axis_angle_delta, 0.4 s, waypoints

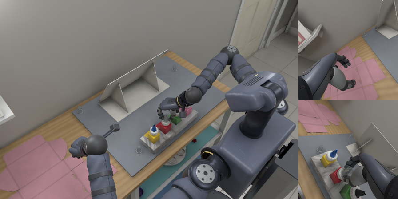R 424 20 1009, 3 -1 -100, 89 46 2, 19, tips 15 29 124, 24 63 125, 6 63 125, -10 43 56, -22 42 51. L 442 441 1113, 0 0 -100, -99 -14 0, 48, tips 15 -15 125, 24 -78 126, 6 -78 125, -10 -41 66, -21 -39 59. Base. Camera -85 600 1985, 50 -45 -74, -67 -74 1

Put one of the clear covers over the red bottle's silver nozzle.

right position: 0.0 0.0 0.8; rotation: 0.08 -0.07 -0.99 0.2; gripper: 3.2; thumb: 0.0 -0.8 0.0; index: 0.0 0.7 0.0; middle: 0.0 0.8 0.0; ring: 0.0 -0.1 0.2; little: 0.1 -0.1 0.1
left position: 0.0 0.0 0.0; gripper: 4.7; thumb: 0.0 0.0 0.0; index: 0.0 0.0 0.0; middle: 0.0 -0.1 0.0; ring: 0.0 0.0 0.0; little: 0.0 0.0 0.0
